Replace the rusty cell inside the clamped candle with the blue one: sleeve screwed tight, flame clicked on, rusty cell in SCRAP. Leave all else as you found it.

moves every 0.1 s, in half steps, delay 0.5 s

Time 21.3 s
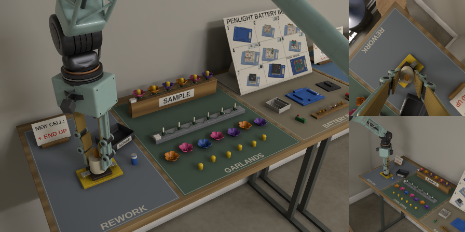C534 R448639412500600500406500535042e499482334

R502500499500416500500
R502500499498416501500
R502500499498416501500
R502500499500416500500
R503500501500416500500
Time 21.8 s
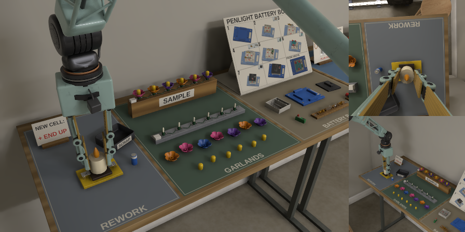C534 R448639411500600500412500452042e499481334

R503500501499416498500
R503500501499416498500
R503500501500416500500
R503500501500416500500
R503500501499416498500
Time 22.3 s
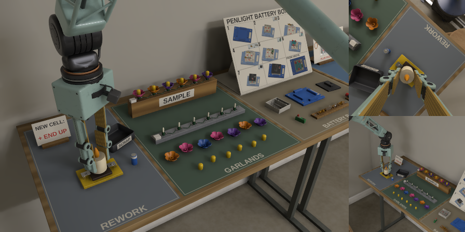C534 R448639411500600501471501404042e500481334

R503500501499416498500
R503500501499416498500
R503500501499416498500
R501500502500416500500
R501500502500418500500
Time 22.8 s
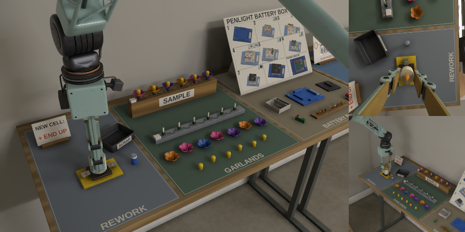C534 R448639411499600500538500408042e500481334

R501500502502416499500
R501500502502416499500
R501500502502416499500
R501500502500432500510
R501500502500464500500
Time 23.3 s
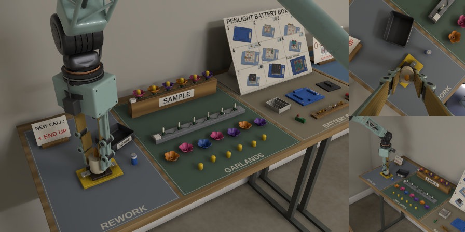C534 R448639411499600500595501468042e500481334

hold
hold
R500500500502516499500
R500500500502548499500
R500500500500574500500
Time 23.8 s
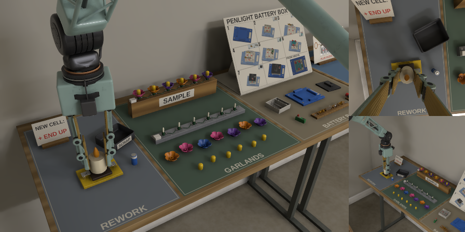C534 R448639411499600500595501533044e500481334

R500500500500584500500
R500500500500586500500
R498500501500584500500
R498500501500584500500
R500500500500584500500
